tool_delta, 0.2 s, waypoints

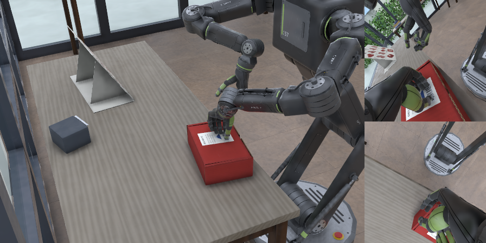R 92 825 1451, -85 50 -18, 49 87 12, 18, tips 15 30 124, 23 63 125, 6 64 125, -10 40 66, -22 39 60. L 94 882 1291, -1 100 0, 22 0 -97, 21, tips 13 -29 124, 21 -66 125, 5 -65 125, -12 -67 122, -28 -69 110. Base. Camera 975, -4 54 84, 100 7 0

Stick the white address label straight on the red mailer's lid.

R500500500500500500501i500500500m500501500r500500500l501500499 L509501499500501500502t505502501i499499501m500498501l500500500 B500500500
